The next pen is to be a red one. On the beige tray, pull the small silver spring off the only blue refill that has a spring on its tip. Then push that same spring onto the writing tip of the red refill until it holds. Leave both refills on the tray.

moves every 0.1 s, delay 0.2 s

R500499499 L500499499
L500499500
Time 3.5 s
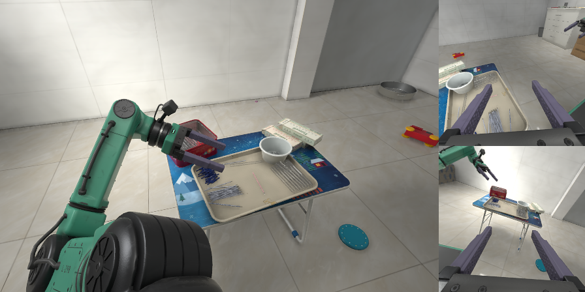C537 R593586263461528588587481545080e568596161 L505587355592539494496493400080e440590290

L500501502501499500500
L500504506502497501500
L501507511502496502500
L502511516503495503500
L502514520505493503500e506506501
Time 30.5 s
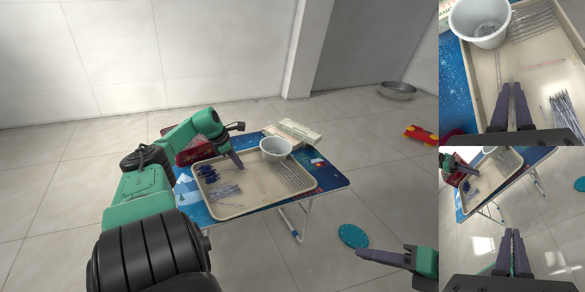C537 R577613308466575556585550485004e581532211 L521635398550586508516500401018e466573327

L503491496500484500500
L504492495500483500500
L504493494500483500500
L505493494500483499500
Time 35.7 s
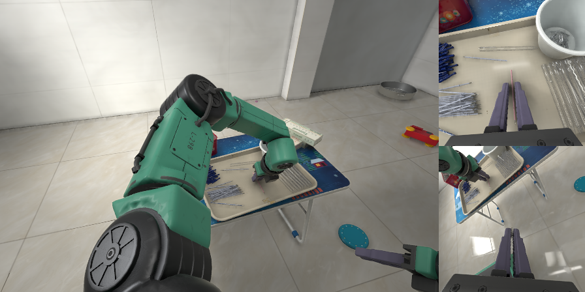C537 R577613308466575556585550485004e581532212 L533638386486587548596500528011e490542334

hold
hold
hold
hold
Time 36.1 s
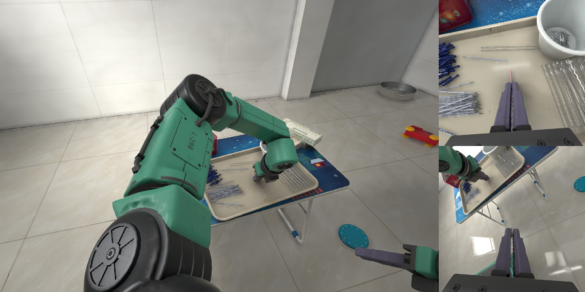C537 R577613308466575556585550485004e581532212 L533638387486586548596500528002e490542334

hold
L500499499
L500496499
L501488498500501499500
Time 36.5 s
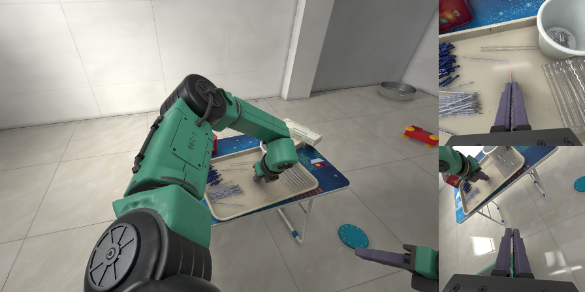C537 R577613308466575556585550485004e581532212 L533638386486586548596500528002e490542334

L503480495501502498500e490492499
L507475491501503495500e485489498
L511474488502503492500e479493498
Re498499503 L516476483502505489500
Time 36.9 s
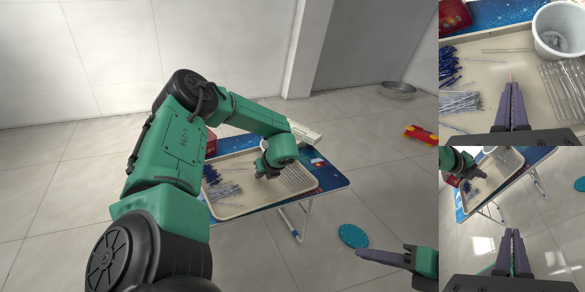C537 R576613308466575556585550485004e581532211 L535633385490587549597497525002e487539334

L521478478502507488500
L525480473503507486500
L528483469502507486500
L532485467501507486500
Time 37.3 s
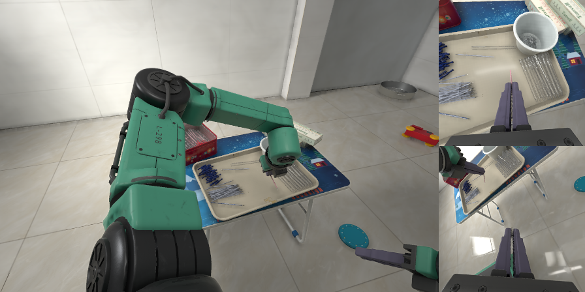C537 R576613308466575556585550485004e581531212 L543623377509585552596479517002e476539332

L533486465501507485500
L533489463501508485500
L534490463501508485500
L533492463500508485500
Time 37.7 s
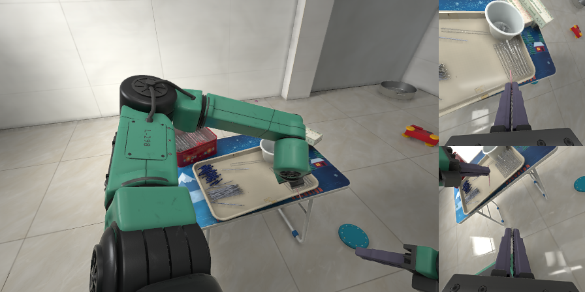C537 R576613308466575556585550485004e581531212 L557616362533579552591458506002e471541332

L531493464499508485500
R500499501 L528495467498508485500
R500499503 L524496469498508485500
R501499506 L519497474499507486500
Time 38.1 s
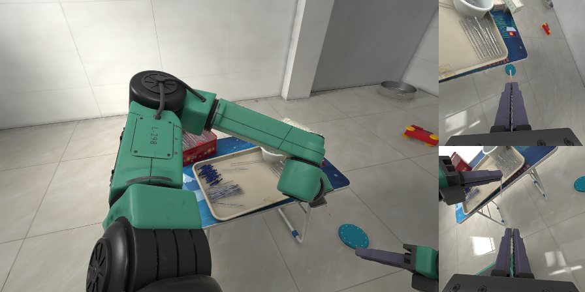C537 R576613308466575556585550485004e580531212 L572613347555569547579439496002e475539333

R501499509 L514497480499505489500
R501500511 L509498487499504492500
R502499510 L504499493499503495500
R501499506 L501499496
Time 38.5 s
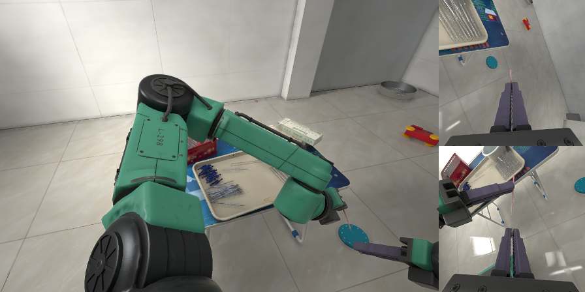C537 R577613312465575556585550485004e580533214 L580613337571558540566425490002e478541333

R501499503
R500499501501500500500
hold
hold
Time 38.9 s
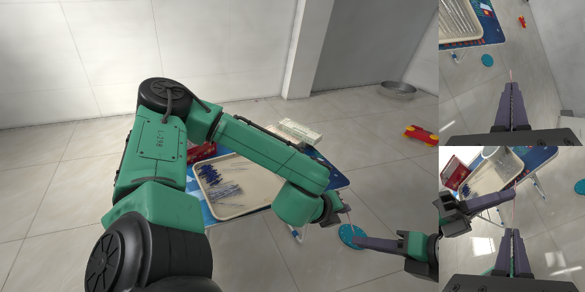C537 R578613314466575556585550485004e579535217 L581613336574556538563423490002e477542333

hold
R500499500
hold
R499499501
R499499502
R500499502
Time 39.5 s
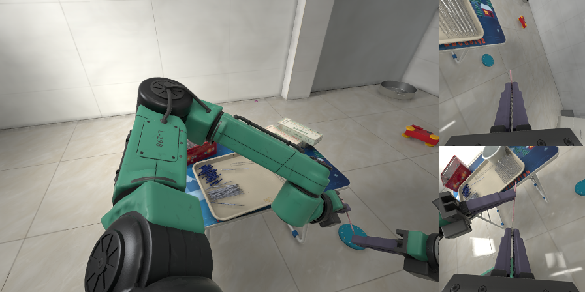C537 R578613315466575557585550485004e579535217 L581613336574556538563423490002e477542333

R500499502
R501499503
R501499503
hold
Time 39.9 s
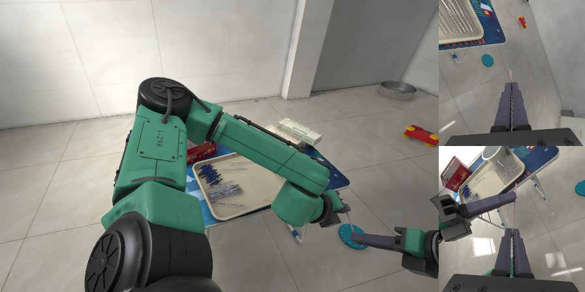C537 R577613316465575556585550486004e578536218 L581613336574556538563423490002e477542333

hold
hold
R500499501
R500499503
R500499505
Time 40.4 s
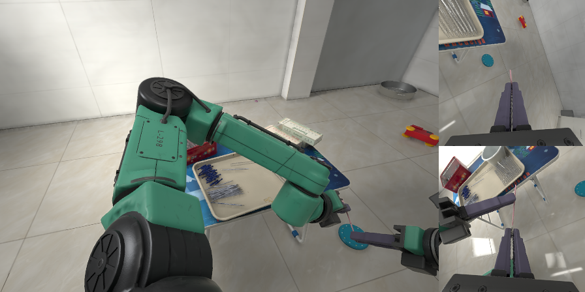C537 R578613317466575556585550485004e578537219 L581613336574556538563423490002e477542333

R501499507
R501499508
R501499508
R501499508
